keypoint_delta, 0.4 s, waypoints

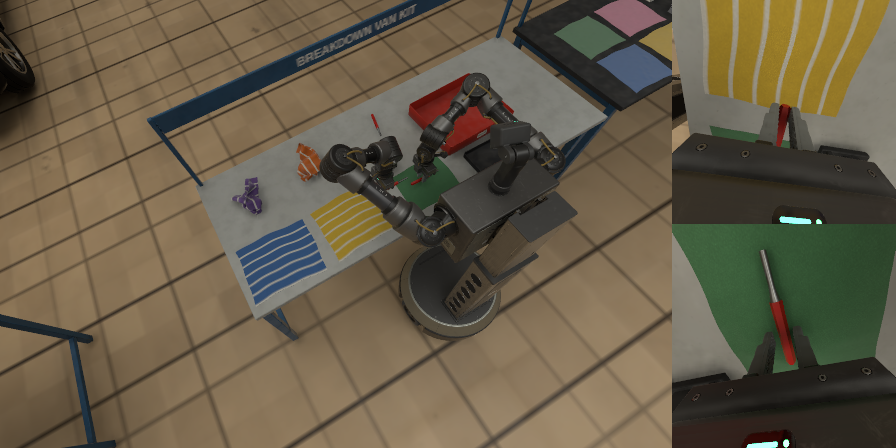R 270 1382 919, 0 100 0, 47 0 -88, 26. L 73 1315 814, -7 100 -4, -47 0 88, 15. Base. Camera 1407, -8 89 45, 100 9 0

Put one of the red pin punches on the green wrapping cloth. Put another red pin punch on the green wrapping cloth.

R506465506498500498498500498 L505498501505500493499500503 B500500500
